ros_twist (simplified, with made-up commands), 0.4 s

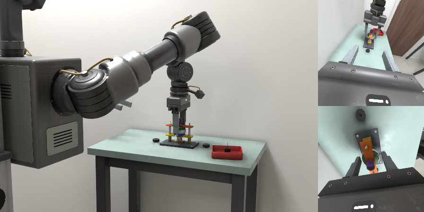R 565 -263 63, 0 0 -100, -99 -11 0, 60. L 541 -36 132, 11 -96 -26, -99 -11 0, 70. Base. Camera -719 -887 379, 86 48 -16, 48 -87 1

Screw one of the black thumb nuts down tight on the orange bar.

right_twist: {linear: {x: 0.000, y: 0.002, z: 0.059}, angular: {x: 0.00, y: 0.00, z: 0.04}}
right_gripper: {position: 0.057}
left_twist: {linear: {x: 0.000, y: 0.000, z: 0.000}, angular: {x: 0.00, y: 0.00, z: 0.00}}
left_gripper: {position: 0.070}
cmd_vel: {linear: {x: 0.000, y: 0.000}, angular: {z: 0.000}}
